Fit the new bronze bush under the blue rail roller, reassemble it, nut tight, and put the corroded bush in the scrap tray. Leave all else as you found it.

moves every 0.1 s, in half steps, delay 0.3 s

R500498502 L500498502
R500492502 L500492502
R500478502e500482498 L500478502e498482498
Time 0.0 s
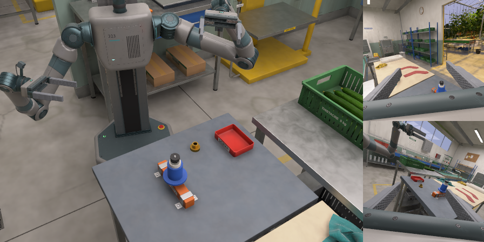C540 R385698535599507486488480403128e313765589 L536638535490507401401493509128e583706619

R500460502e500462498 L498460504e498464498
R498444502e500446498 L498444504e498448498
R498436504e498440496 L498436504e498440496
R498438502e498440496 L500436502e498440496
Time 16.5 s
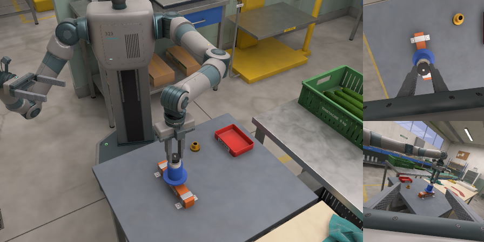C540 R380683515597507477479480404128e313750575 L495714457500600500577500563034e534661532

L502498504500360500500
L502498504502360500500
L502498504502362500500
L502498504502362500500
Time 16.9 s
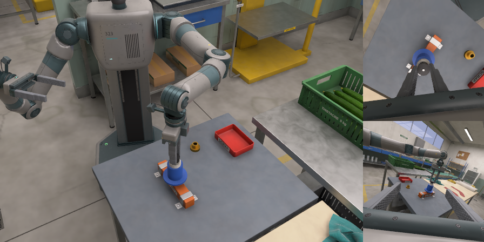C540 R380683515597507477479480404128e313750575 L495714457500600499499501600034e534662532

L502498504502362500500
L502498504500360500500
L502498504500360502500
L502498504500360502500
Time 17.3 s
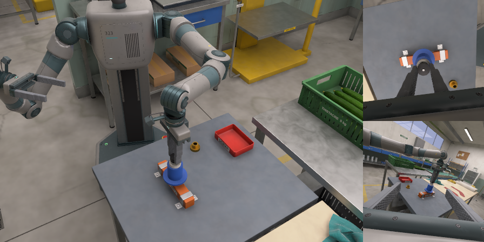C540 R380683515597507477479480404128e313750576 L495714457500600500435500576034e534663532

L502498504500360502500
L502498504502362502500
L502498504502362502500
L502498504500362502500
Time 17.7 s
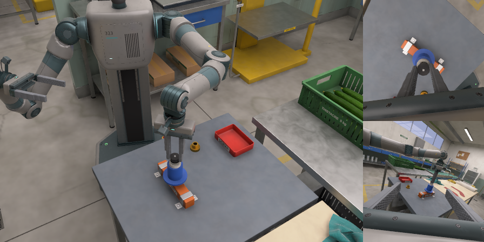C540 R380683515597507477479480404128e313750576 L495714457500600499400500506034e534663532

L502498504500360500500
L502498504500360500500
L502498504500360500500
L502498504500360500500
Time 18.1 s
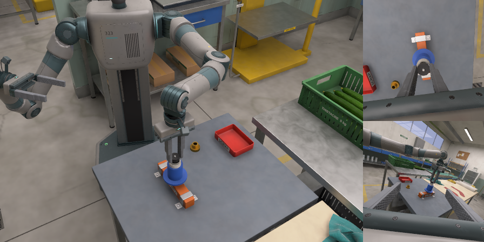C540 R380683515597507477479480404128e313750576 L495714457500600500426500433034e534664531

L502498504500362500500
L502498504500362500500
L502498504500368500500
L502498504500404500500
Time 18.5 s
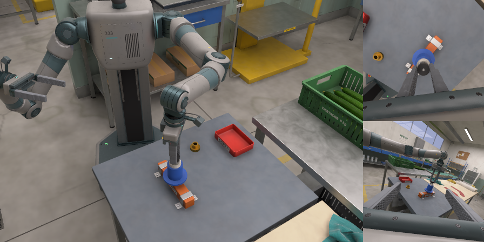C540 R380683515597507477479480404128e313750576 L495714457500600500496500400034e533664531

hold
hold
hold
hold
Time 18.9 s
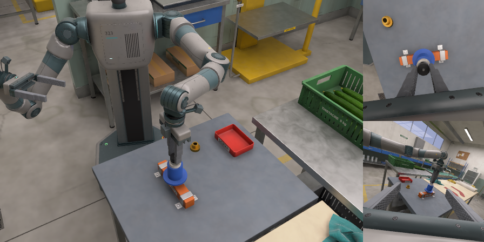C540 R380683515597507477479480404128e313750576 L495714457500600500559500420034e533665531

hold
L502498504500506500513
L502498504500518500500
L502498502500558500500
